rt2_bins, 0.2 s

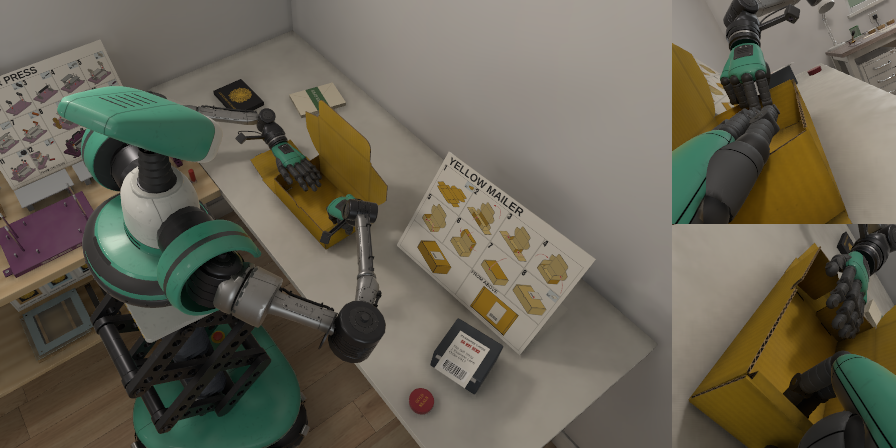R 457 -87 836, 23 0 -97, -2 100 -1, 10, tips 15 32 124, 23 57 124, 6 56 124, -10 43 53, -22 41 51. L 427 132 809, -19 -50 -85, -12 87 -48, 28, tips 50 -105 74, 27 -143 97, 4 -153 102, -18 -145 98, -40 -122 86. Base. Camera -102 -839 2061, 35 50 -79, 81 -58 -1

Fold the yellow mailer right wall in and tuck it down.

0 128 128 131 129 123 127 254 129 139 123 127 122 126 127 123 125 128 128 129 128 128 128 128 128 128 128 128 128 180 128 128 128 128 128 128 128 128 128 128 128 128 128 128 128 128 128 128
